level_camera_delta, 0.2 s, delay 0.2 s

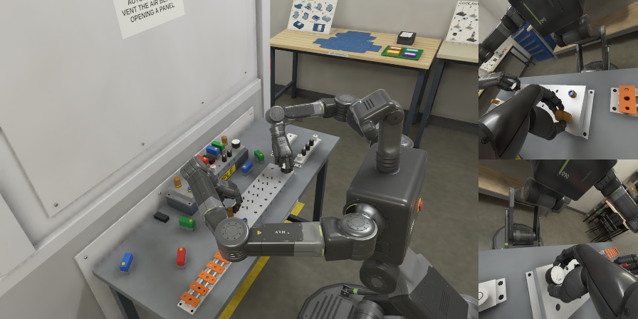R 143 908 1159, -1 100 0, 24 0 -97, 36, tips 15 21 125, 24 72 126, 6 72 126, -10 40 66, -21 39 60. L -85 902 913, 0 100 1, -98 0 -18, 17, tips 14 -31 124, 24 -63 125, 6 -62 125, -10 -43 56, -22 -42 51. Base. Camera 970, -3 60 80, 100 6 0

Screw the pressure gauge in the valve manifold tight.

R499499500501484499481t502530491i498484495m499487495r500500495l501500497 L500500499499513499485t502483494i498508498m500508497r500500500l500500500 B500500500
